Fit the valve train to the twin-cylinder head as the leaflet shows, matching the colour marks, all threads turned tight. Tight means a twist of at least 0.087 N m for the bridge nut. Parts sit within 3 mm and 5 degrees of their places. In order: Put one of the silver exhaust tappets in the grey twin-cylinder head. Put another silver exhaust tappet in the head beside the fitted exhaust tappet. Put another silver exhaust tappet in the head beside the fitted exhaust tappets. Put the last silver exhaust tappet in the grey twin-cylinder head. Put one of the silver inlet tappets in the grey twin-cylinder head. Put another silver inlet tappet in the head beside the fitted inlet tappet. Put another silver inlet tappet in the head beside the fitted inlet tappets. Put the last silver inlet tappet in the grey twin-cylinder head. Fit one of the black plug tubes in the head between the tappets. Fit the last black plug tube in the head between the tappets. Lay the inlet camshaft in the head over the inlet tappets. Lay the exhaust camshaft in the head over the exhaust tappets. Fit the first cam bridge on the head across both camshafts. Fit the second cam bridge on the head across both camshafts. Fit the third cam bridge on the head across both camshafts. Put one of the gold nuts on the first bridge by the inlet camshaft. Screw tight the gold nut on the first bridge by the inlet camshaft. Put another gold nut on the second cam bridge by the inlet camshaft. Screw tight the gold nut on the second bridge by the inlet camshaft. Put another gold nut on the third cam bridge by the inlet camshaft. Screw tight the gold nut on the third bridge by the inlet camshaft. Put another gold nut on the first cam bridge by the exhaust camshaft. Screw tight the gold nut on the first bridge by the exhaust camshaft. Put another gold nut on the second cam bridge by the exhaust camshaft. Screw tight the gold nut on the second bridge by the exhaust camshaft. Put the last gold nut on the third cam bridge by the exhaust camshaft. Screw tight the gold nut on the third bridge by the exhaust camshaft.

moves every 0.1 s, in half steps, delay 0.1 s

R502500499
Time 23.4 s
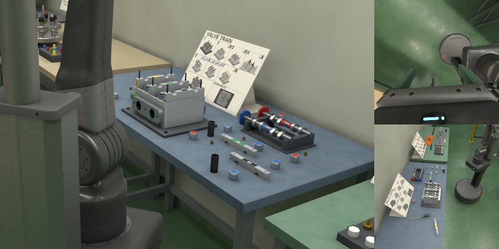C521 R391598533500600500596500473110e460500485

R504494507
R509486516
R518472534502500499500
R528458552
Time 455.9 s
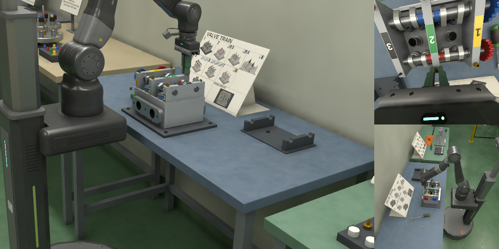C521 R507631721501600500448501585009e448508691

R499500502500548500500
R497500501500598500500
R497500501501616498500
R497500501501618498500
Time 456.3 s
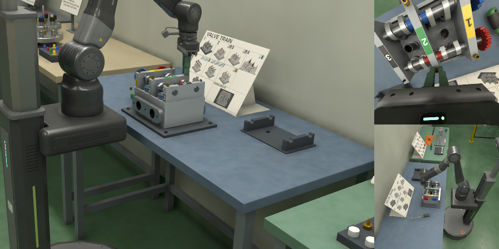C521 R507631721500600499479501598009e448508691

R498500499500618500500
R498500499500618500500
R498500499500618500500
R497500501500618500500
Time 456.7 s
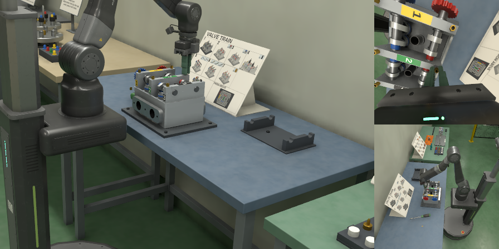C521 R507631721500600499562501579009e448508691

R497500501500616500500
R497500501500616500500
R497500501500616500500
R497500501500616500500
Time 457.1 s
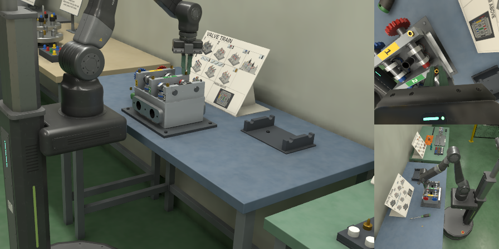C521 R508631721500600499600500503009e449508691

R497500501500616500500
R497500501500616500500
R497500501500616500500
R497500501501616498500
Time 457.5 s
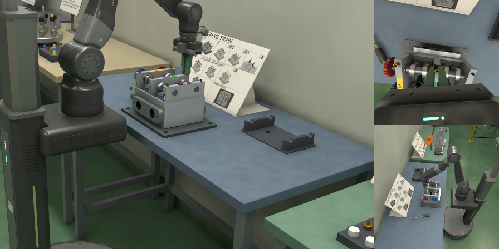C521 R508631721499600499567500426009e449508691

R497500501501616498500
R497500501502616501500
R497500501502618501500
R497500501500618500500
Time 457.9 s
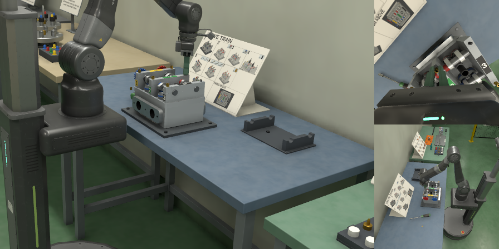C521 R508632721500600500487500401009e449508691

R497500501500616500500
R497500501501616498500
R497500501501616498500
R497500501500608500508
